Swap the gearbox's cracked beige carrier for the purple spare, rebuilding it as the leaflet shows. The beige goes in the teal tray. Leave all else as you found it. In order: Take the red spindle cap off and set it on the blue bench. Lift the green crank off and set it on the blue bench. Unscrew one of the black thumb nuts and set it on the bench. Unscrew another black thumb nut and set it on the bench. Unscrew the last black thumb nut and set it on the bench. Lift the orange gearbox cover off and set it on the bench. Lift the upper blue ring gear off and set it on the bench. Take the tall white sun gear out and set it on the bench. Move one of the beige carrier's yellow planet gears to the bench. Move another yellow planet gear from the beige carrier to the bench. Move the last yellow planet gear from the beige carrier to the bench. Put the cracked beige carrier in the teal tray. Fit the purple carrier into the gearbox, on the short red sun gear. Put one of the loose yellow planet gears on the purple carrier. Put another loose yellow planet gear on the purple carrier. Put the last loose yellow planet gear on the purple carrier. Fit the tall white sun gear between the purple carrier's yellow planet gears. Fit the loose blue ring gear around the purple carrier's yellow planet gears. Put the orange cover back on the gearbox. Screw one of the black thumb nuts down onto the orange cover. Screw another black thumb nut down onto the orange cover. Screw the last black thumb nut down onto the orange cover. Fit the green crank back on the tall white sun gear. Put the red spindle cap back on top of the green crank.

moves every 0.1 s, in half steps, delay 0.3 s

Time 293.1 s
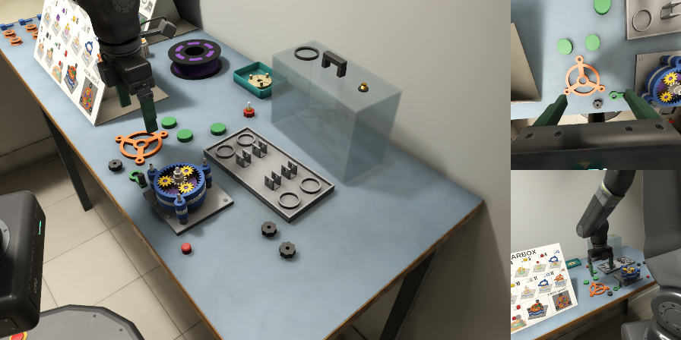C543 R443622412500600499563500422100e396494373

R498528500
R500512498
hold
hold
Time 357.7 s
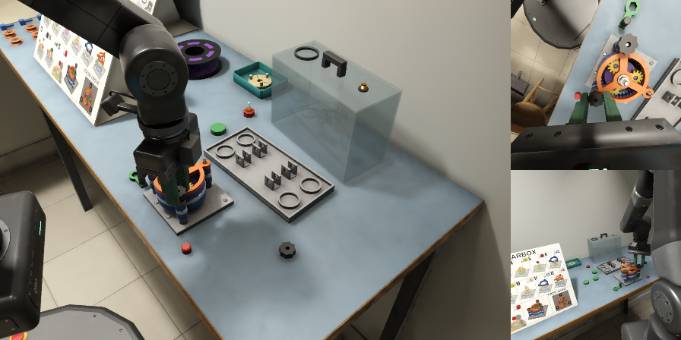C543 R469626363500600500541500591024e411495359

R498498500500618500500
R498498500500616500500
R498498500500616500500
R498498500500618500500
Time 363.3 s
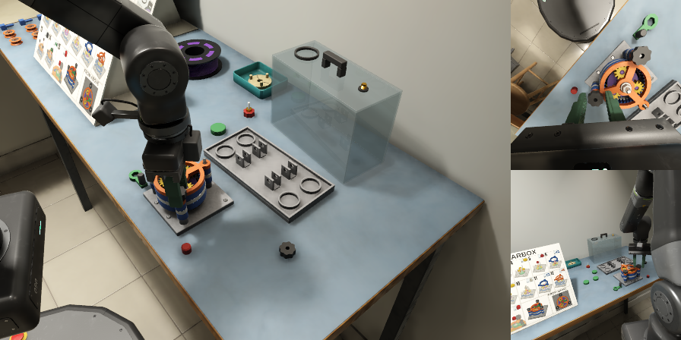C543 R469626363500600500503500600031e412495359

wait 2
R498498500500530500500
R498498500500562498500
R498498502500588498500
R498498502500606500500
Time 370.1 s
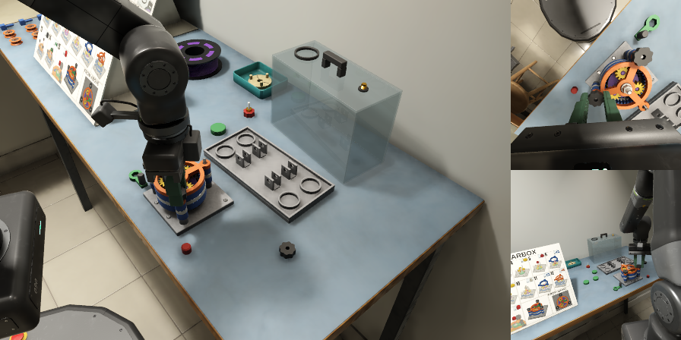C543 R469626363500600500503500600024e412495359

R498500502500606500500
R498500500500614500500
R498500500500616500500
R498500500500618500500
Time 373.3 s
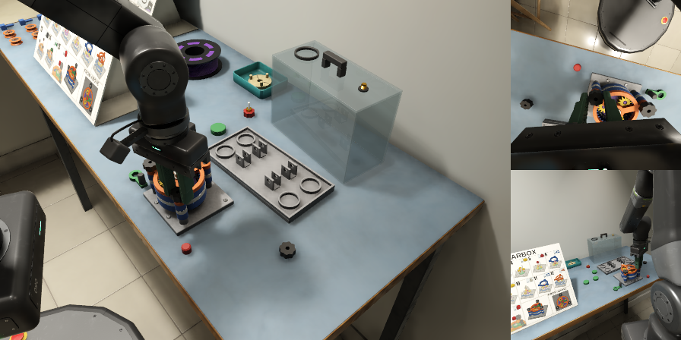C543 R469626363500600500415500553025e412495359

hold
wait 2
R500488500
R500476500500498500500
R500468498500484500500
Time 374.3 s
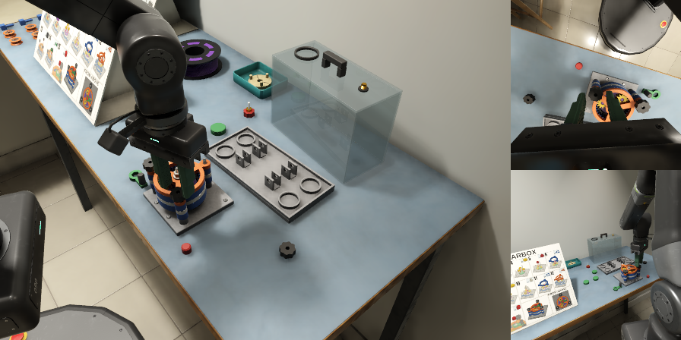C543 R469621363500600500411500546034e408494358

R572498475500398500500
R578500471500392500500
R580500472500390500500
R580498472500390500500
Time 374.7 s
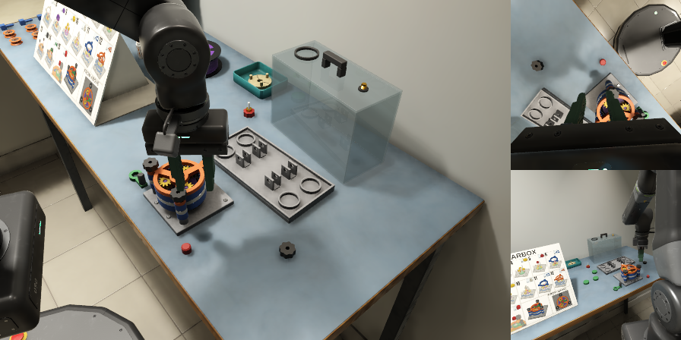C543 R479618359500600500400500490034e411494357

R578500473500390500500
R574508473500390498500
R569520476500390498500
R555540481498394498500
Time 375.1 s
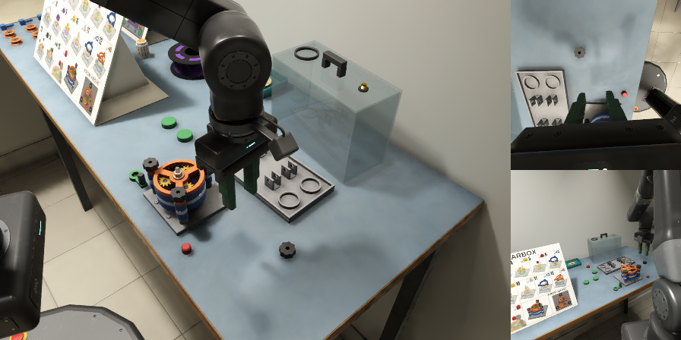C543 R497618353499600500438500421034e424500356

R542558485498402498500
R523562491500424500500
R511556495500446500500
R500540500500466498500
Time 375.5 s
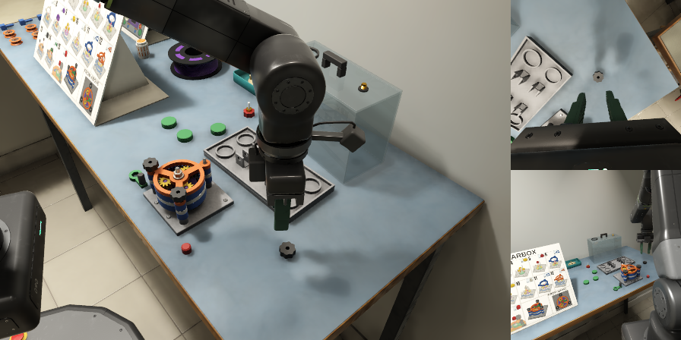C543 R511625349500600500513500401034e437507355

R498524502500480498500
R496510500
hold
R498498500
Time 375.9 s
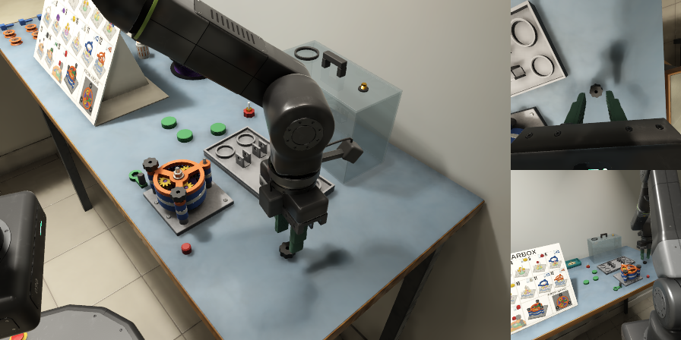C543 R513635348500600500547500412034e446513355

hold
R498500502
R498506500
R498514500
R498522500
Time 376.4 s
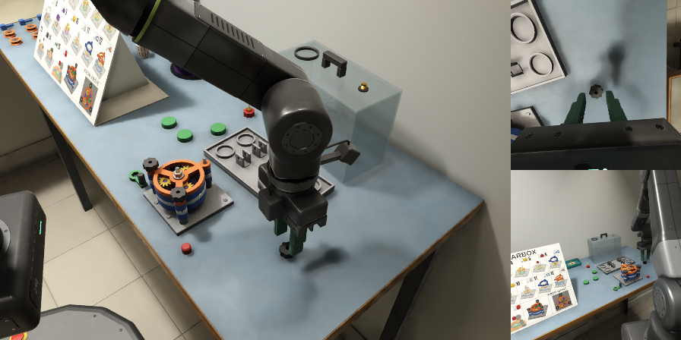C543 R513636348500600500549500413034e446514355

R498524500
R498522500
R498516500
hold
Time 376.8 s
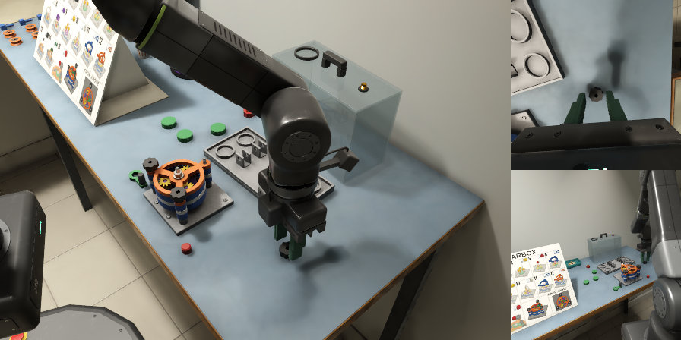C543 R513640348500600500549500413034e448515356

hold
R498498500500500500466
hold
hold
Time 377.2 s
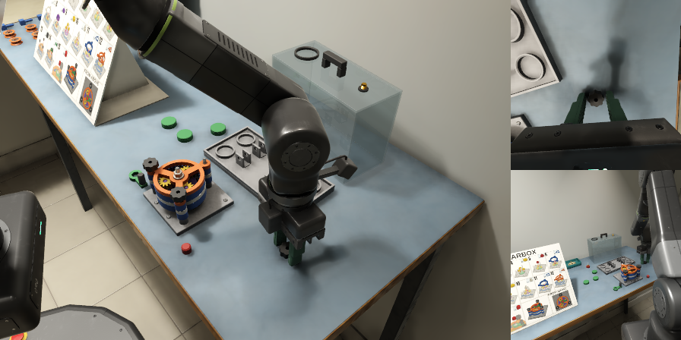C543 R513643348500600500549500413034e450517356

hold
hold
hold
hold
hold
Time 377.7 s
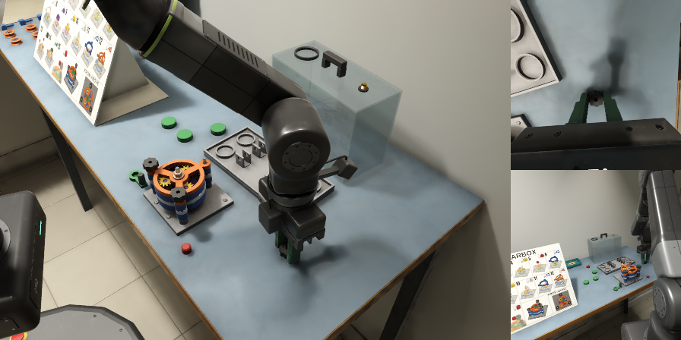C543 R513643347500600500549500413025e450517356

R498488502
R498476502500494500500
R498464500500476500500
R498452500500456500500
R498436502500432500500
R493422507500412500500
R482424518500400500500
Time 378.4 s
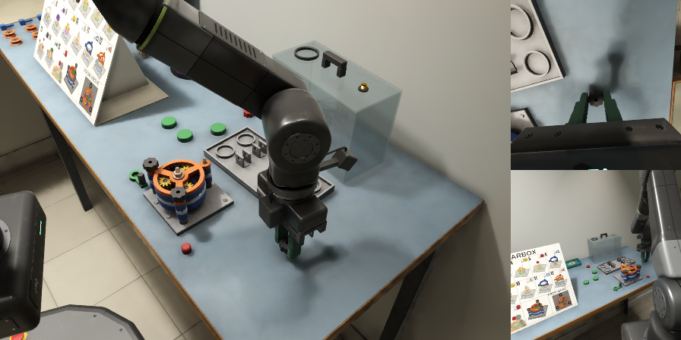C543 R513639348500600500555500417025e448515356

R470436529500394500500
R456456543500392500500
R445474556500390500500
R435488566500390500500
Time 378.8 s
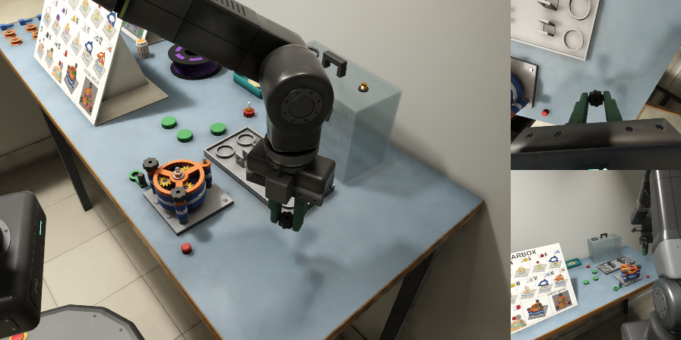C543 R512624349500600500593500463025e439508355

R431496572500392500500
R426498573500392500500
R428498574500392500500
R433498568502398500500
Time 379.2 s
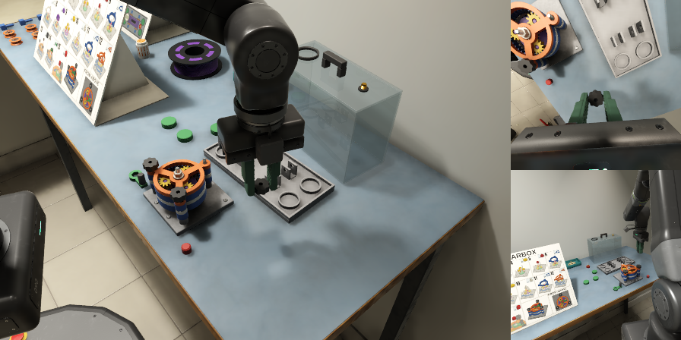C543 R501617361500600500591500542025e428502359

R440500561502410502500
R450502548500426502500
R461504535500442500500
R477508519502462500500
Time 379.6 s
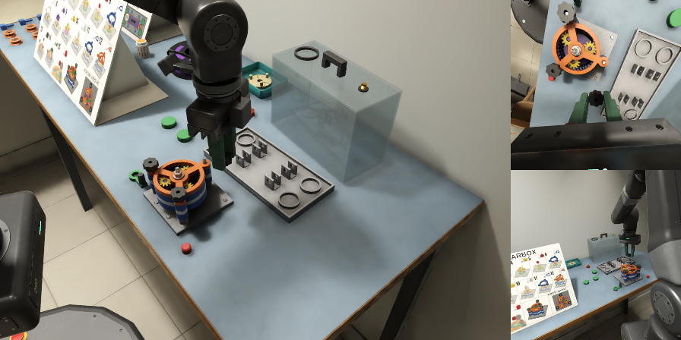C543 R486617376501600500534500594025e417498364

R491512509502480500500
R498510502500492500500
hold
hold
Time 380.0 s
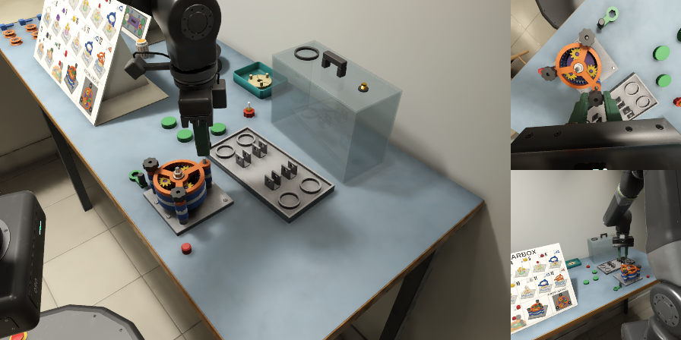C543 R478618384500600500490500600025e413496366

hold
hold
R500500498
hold
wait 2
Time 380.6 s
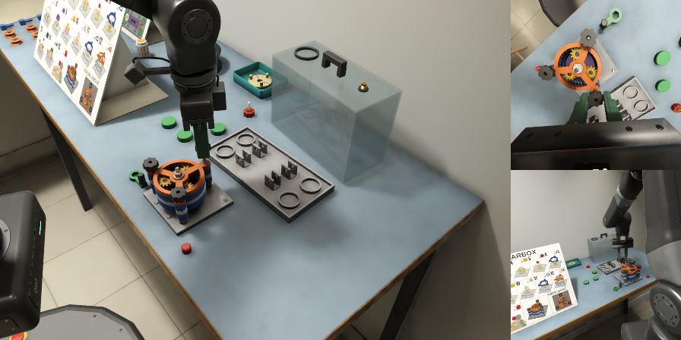C543 R478620385500600500487500599025e413497367

R498506498
R498514498
R498518498
R498518500
R498514500
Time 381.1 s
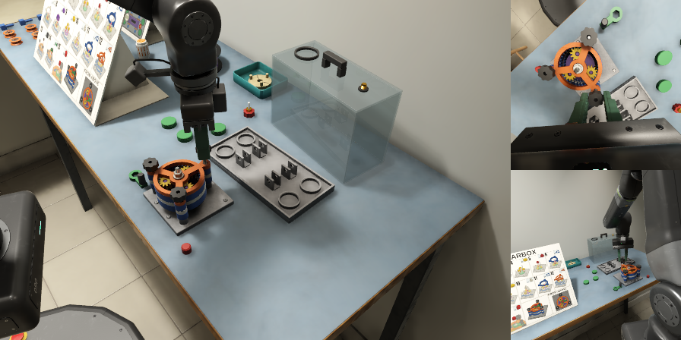C543 R478621384500600500487500599025e414497367

R498510500
R498506498
hold
hold
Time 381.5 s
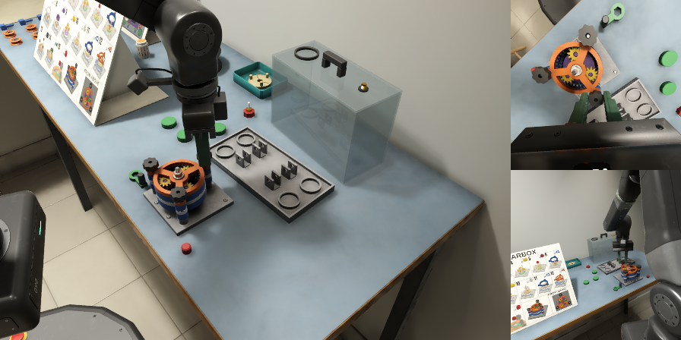C543 R478625384500600500487500599025e416498369

R498500500500528500500
R498500500500560500500
R498500500500588500500
R498500498500606500500
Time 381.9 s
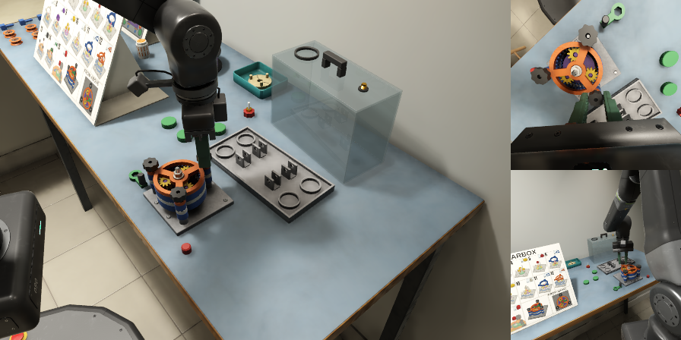C543 R478625384500600500489500599025e417498369

R498500498500616500500
R498500498500618500500
R498500500500616500500
R498500500500616500500
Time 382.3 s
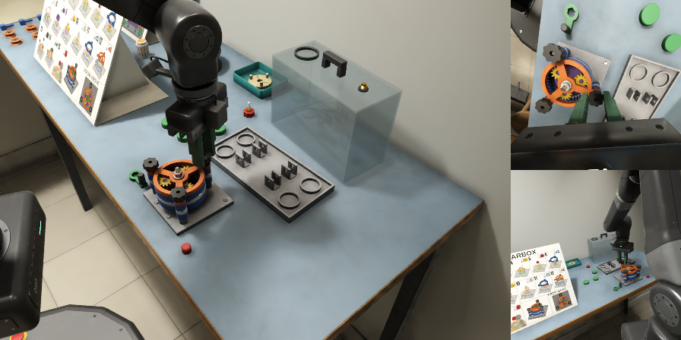C543 R478625384500600500554500584025e417498369

R498500500500618500500
R498500500500618500500
R498500500500616500500
R498500500500616500500
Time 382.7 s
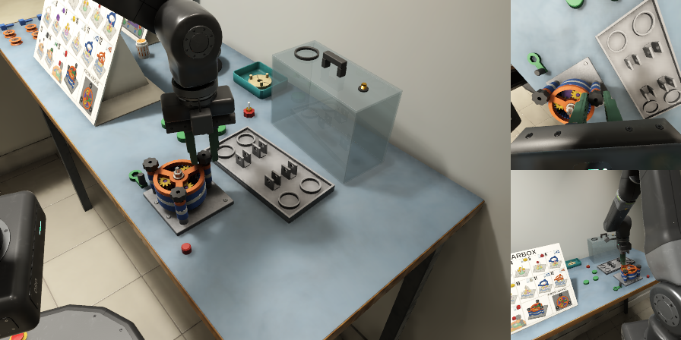C543 R478625384500600500599500513025e417498369

R498500500500618500500
R498500500500618500500
R498500500500616500500
R498500500500616500500
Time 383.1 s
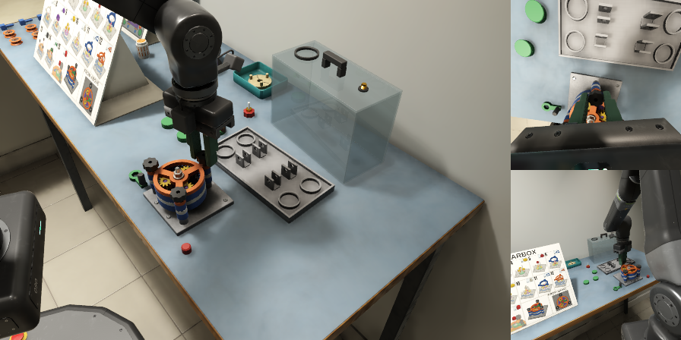C543 R478625384500600500574500433025e417498369

R498500500500618500500
R498500500500618500500
R500500500500618500500
R500500500500616500500
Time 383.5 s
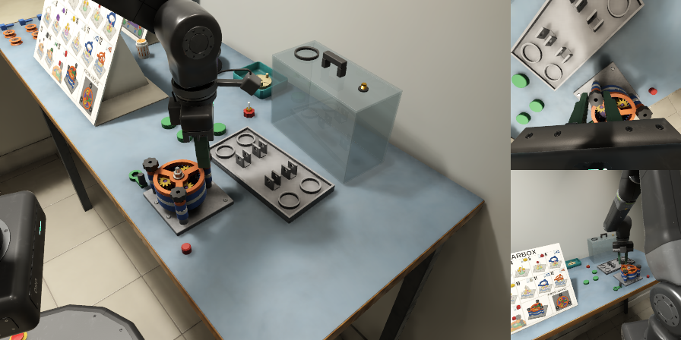C543 R478625384500600500497500400025e417498369

R500500500500616500500
R500500500500618500500
R500500500500618500500
R500500500500612500500
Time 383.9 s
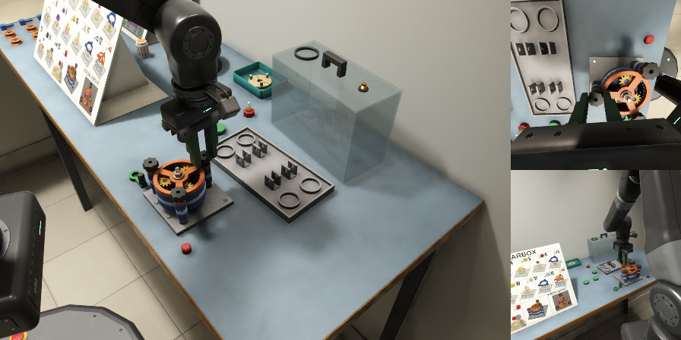C543 R478625385500600500422500437025e417498369

R500500500500592500500
R498500500500568500510
R498500500500538500507
hold
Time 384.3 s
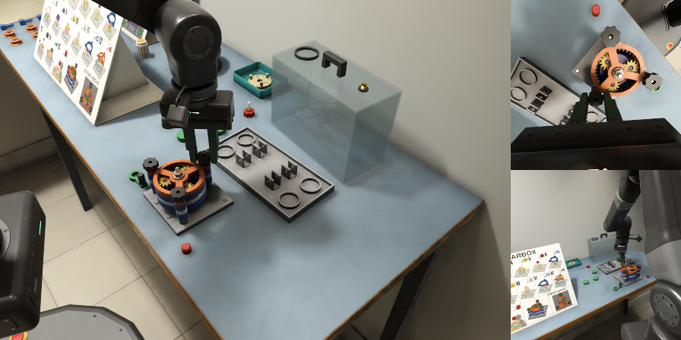C543 R478625385500600500401500516025e417498369

hold
hold
hold
R500500498500496500500
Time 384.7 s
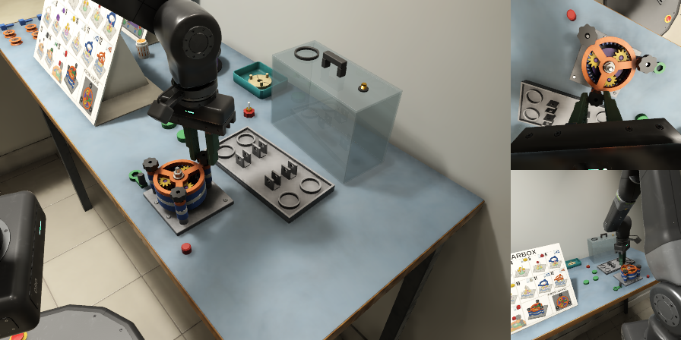C543 R478625385500600500408500538032e417498369

R500498498500472500500
R498498498500442500500
R498498500500412500500
R498498500500394500500
R498498500500386500500
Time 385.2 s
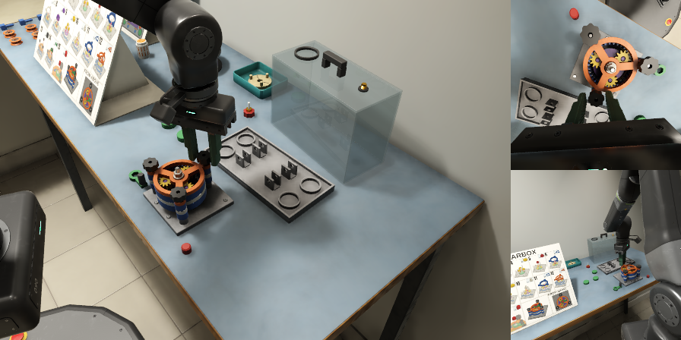C543 R478625385500600500405500530032e417498369

R498498498500382500500
R498498498500382500500
R498500500500384500500
R498500500500384500500
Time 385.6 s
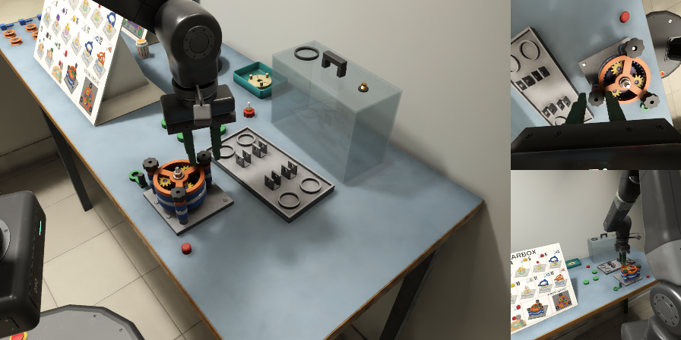C543 R478625385500600500409500459032e417498369

R498500500500382500500
R498498498500382500500
R498498498500384500500
R498498500500384500500
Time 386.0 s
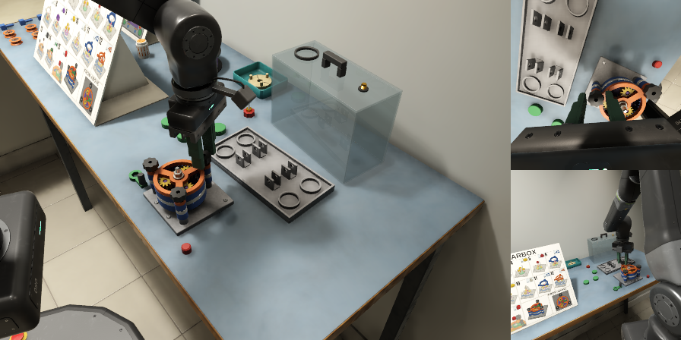C543 R478625385500600500472500404032e417498369

R500498500500382500500
R500500500500382500500
R498500498500384500500
R498500498500384500500
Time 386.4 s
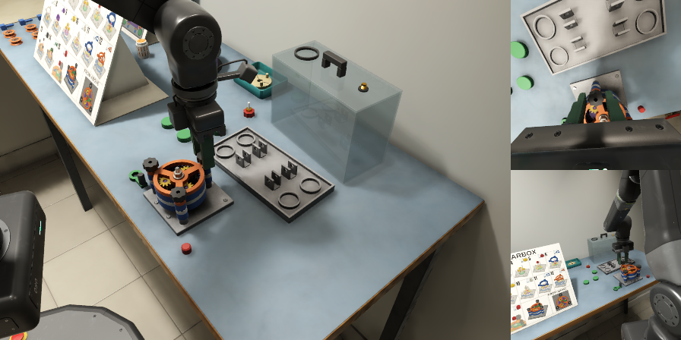C543 R478625384500600500555500417032e417498369

R498498500500382500500
R498498500500382500500
R498498500500384500500
R498500498500384498500
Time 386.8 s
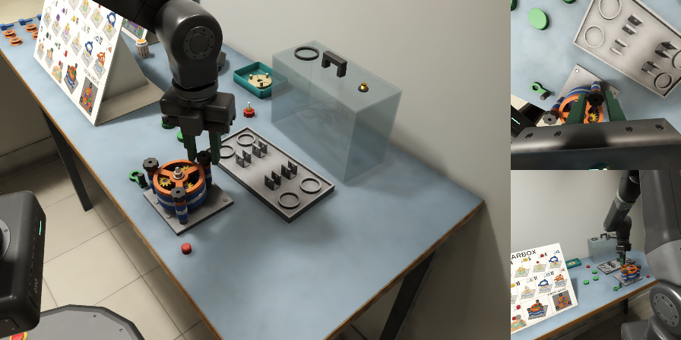C543 R478625384500600500599500488032e417498369

R498500498500384498500
R498498500500382500500
R500498500500386500500
R500500500500408500500
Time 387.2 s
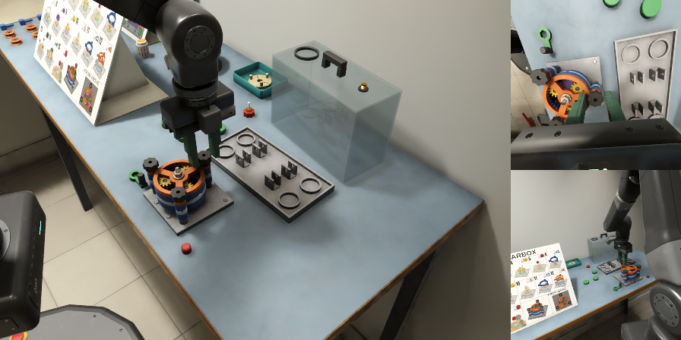C543 R478625384500600500573500568032e417498369

R498500498500434500468
R498498500500464500500
hold
R498498500500498500500
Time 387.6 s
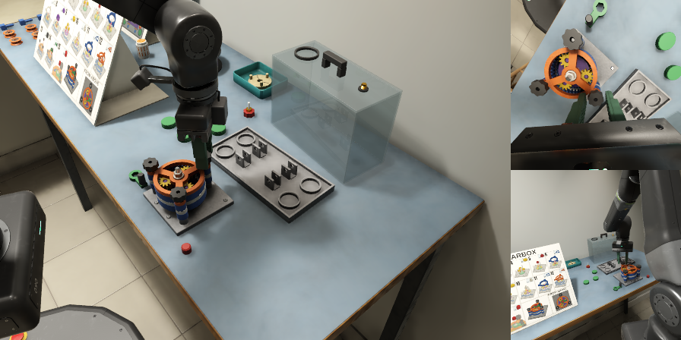C543 R478625384500600500503500600032e417498369

hold
hold
hold
hold
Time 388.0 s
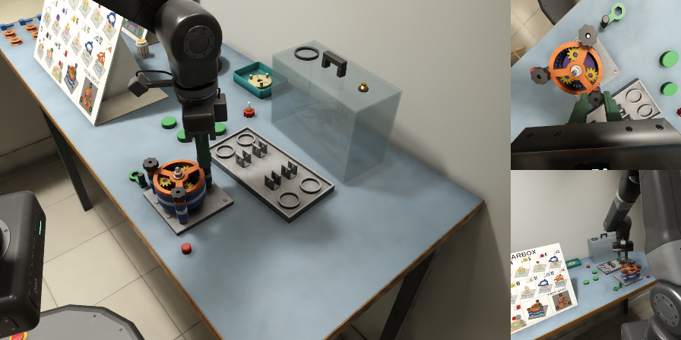C543 R478625384500600500486500599025e417498369

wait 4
R496500500500528500500
R496500500500562500500
R496500500500590500500
R496500500500606500500
R496500500500616500500
R496500500500618500500
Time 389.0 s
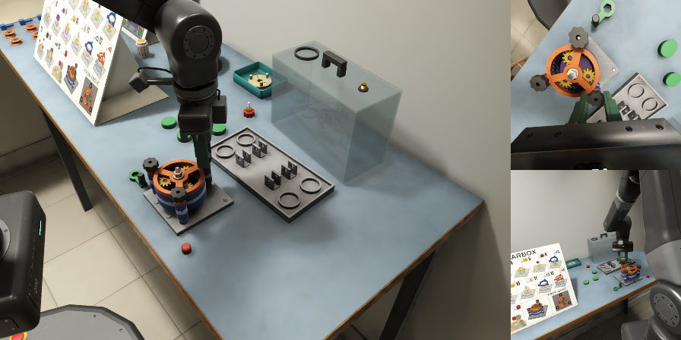C543 R478625384500600500507500600025e417498369

R496500500500618500500
R498500500500618500500
R498500500500618500500
R498500500500618500500
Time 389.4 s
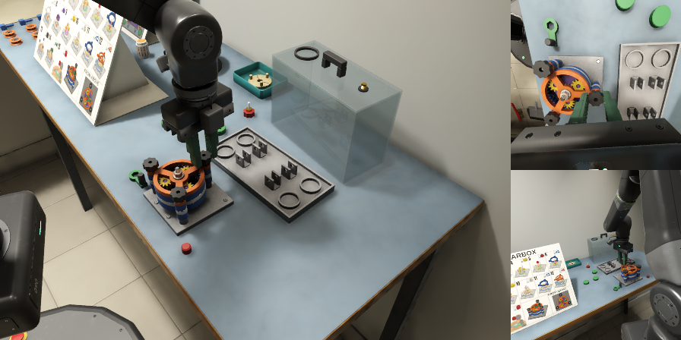C543 R478625384500600500578500563025e417498369

R498500500500618500500
R498500500500618500500
R498500500500618500500
R498500500500616500500
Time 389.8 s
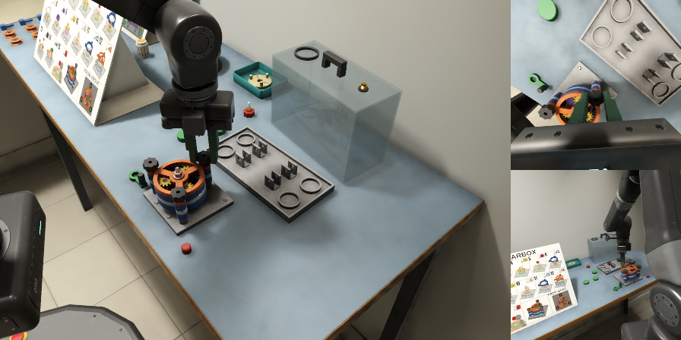C543 R478625384500600500598500481025e417498369

R498500500500616500500
R498500500500618500500
R498500500500618500500
R498500500500616500500
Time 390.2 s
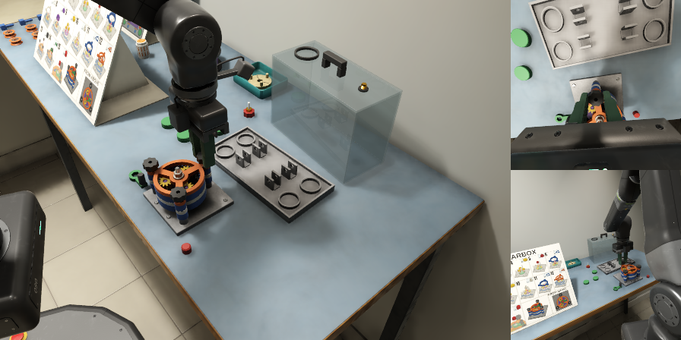C543 R478625384500600500549500413025e417498369

R498500500500616500500
R498500500500618500500
R498500500500618500500
R498500500500618500500
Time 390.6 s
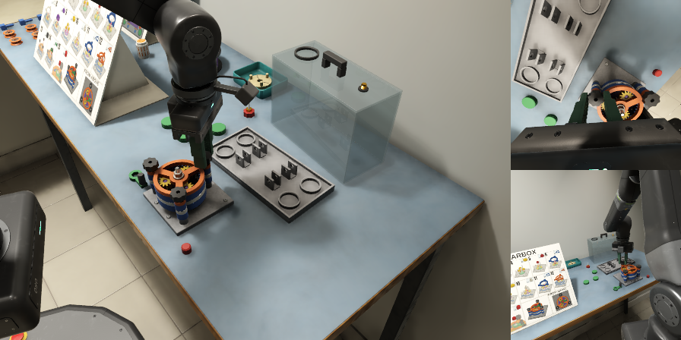C543 R478625385500600500465500406025e417498369

R498500500500616500500
R498500500500612500500
R498500500500594500500
R498500500500568500510
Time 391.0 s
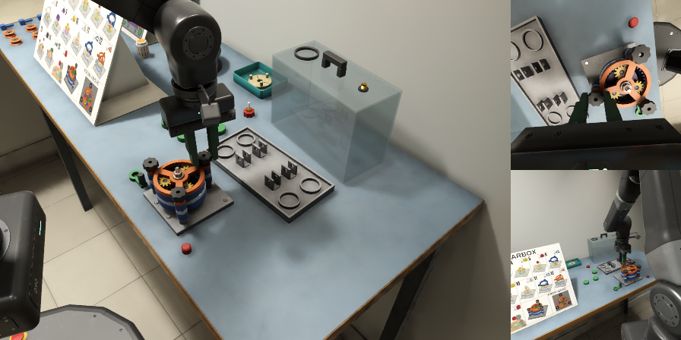C543 R478625385500600500406500466025e417498369

R498500500500536500507
R498500500500512500500
hold
R498498498500496500500
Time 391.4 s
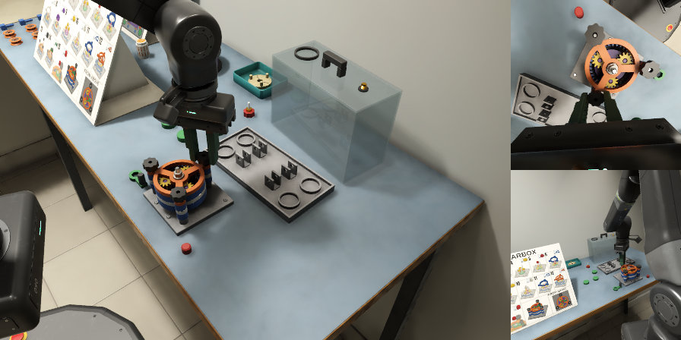C543 R478625385500600500406500533025e417498369

R498498498500472500500
R498498500500442500500
R498498500500412500500
R498498500500392500500
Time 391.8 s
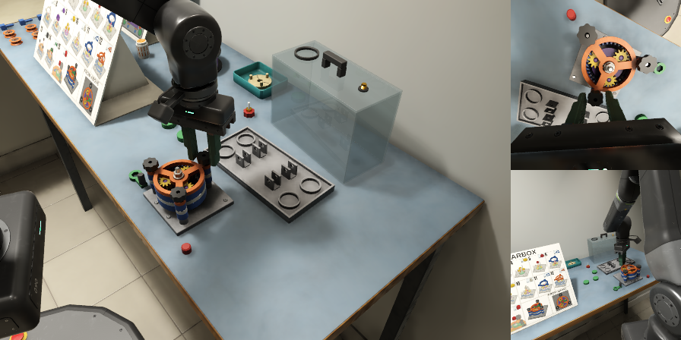C543 R478625385500600500407500537032e417498369

R498500498500384500500
R498500498500384500500
R500498500500384500500
R500498500500384500500
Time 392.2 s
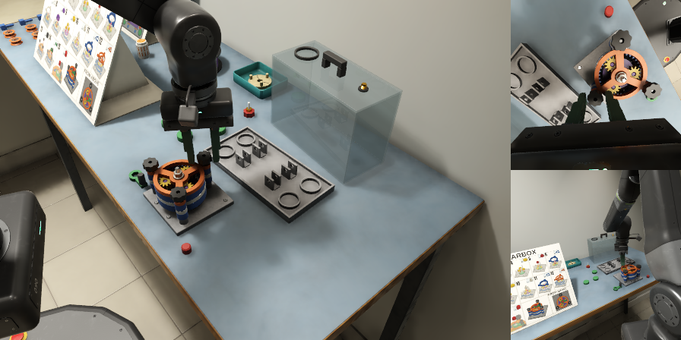C543 R477625385500600500402500479032e417498369

R498498500500382500500
R498500498500382500500
R498500500500384500500
R498500500500384500500
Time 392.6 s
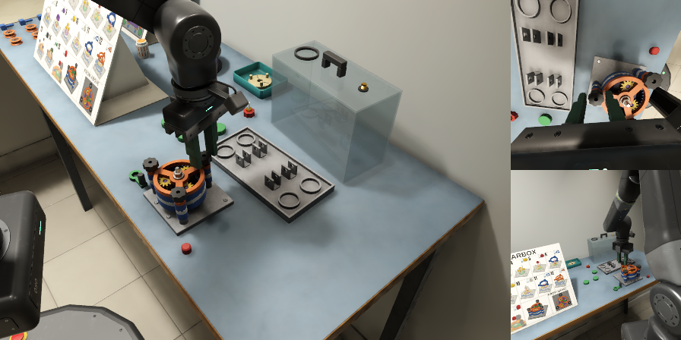C543 R478625385500600500452500412032e417498369

R498498500500382500500
R498498498500382500500
R498498498500384500500
R498500500500384500500
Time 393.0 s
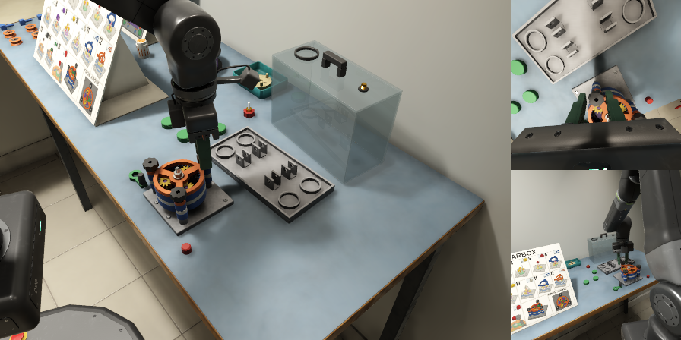C543 R477625385500600500536500407032e417498369

R500500500500384500500
R500498500500382500500
R498498498500382500500
R498498498500384500500
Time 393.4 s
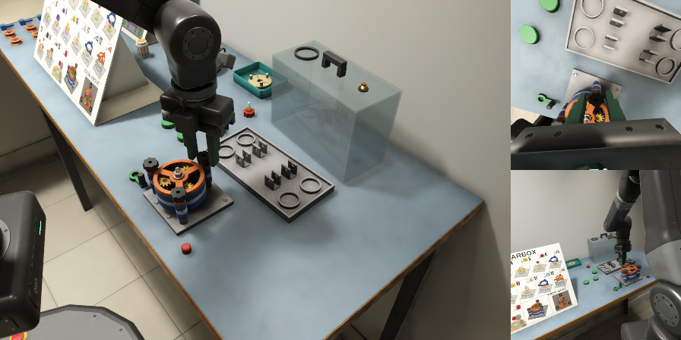C543 R477625385500600500594500467032e417498369

R498500498500384498500
R498500500500382498500
R498498500500382500500
R498498500500388500500
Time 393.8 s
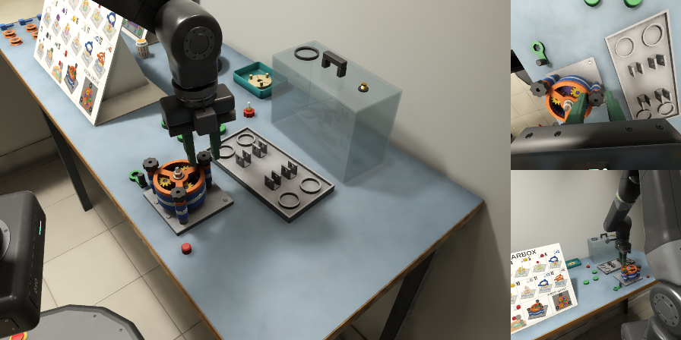C543 R477625385499600500586500551032e417498369

R498500500500408500500
R498500500500432500468
R500498498500464500500
R500498498500488500500
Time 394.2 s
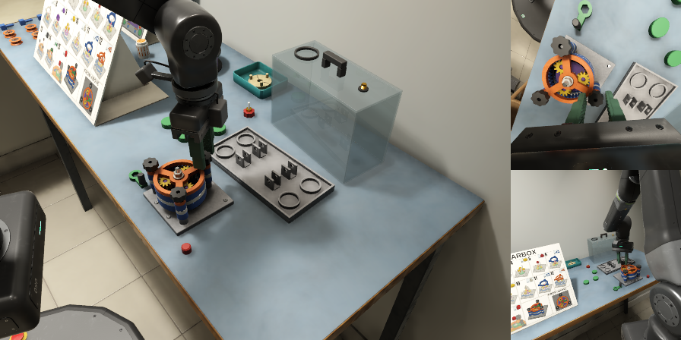C543 R477625385500600500518500598032e417498369

hold
hold
hold
hold
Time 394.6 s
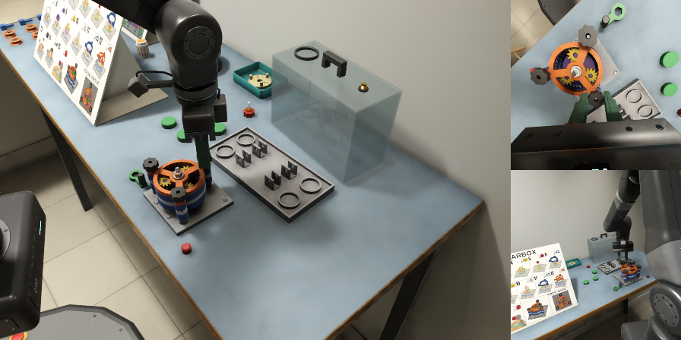C543 R478625384500600500486500599025e417498369

hold
R498500500500528500500
R498500500500562500500
R498500500500590500500
R498500500500606500500
R498500500500614500500
R498500500500616500500
